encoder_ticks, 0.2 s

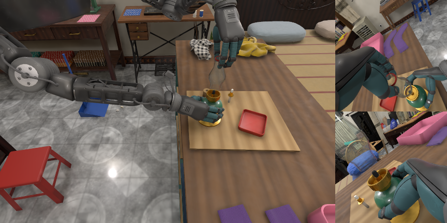R joints 42 -13 -59 44 20 -11 83, 610 272 82, 5 89 -46, 100 -5 0, 74, tips 15 1 125, 21 90 126, 4 90 126, -12 86 122. L joints 44 43 -26 96 59 -81 -3, 611 273 262, 0 1 -100, -87 50 0, 24, tips 15 -26 124, 24 -65 126, 6 -64 125, -10 -40 60. Torso joints 373. Base. Camera 870 -176 541, -53 47 -70, 68 73 -2
2531,1898,1379,2544,2280,1921,2989,74,15,1,125,21,90,126,4,90,126,-12,86,122,2552,2535,1747,3145,2721,1128,2014,24,15,-26,124,24,-65,126,6,-64,125,-10,-40,60,373,0,0,2048

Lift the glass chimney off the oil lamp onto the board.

2533,1898,1378,2543,2282,1921,2989,60,15,14,125,21,85,126,4,86,125,-12,87,122,2617,2494,1728,3058,2742,1117,1939,9,16,-35,122,23,-61,124,6,-60,124,-10,-41,58,373,0,0,2048
